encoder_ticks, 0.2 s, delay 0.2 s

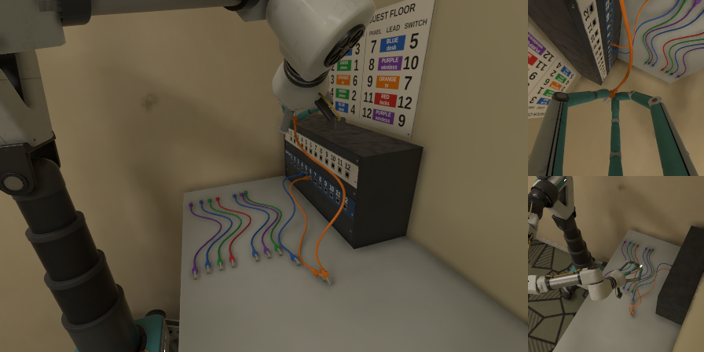R joints 63 68 -59 104 128 -56 -147, 588 -181 1160, 21 85 -48, -97 23 -3, 7, tips 0 -20 199, 4 2 200, -4 1 199. Torso joints 481. Base. Camera 395 -685 1262, 22 89 -40, 96 -27 -6
2762,2820,1382,3228,3504,1411,372,7,0,-20,199,4,2,200,-4,1,199,481,0,0,2048

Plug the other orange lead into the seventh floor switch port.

2792,2741,1270,3284,3240,1514,636,11,0,-12,196,-10,-6,194,10,-5,193,481,0,0,2048
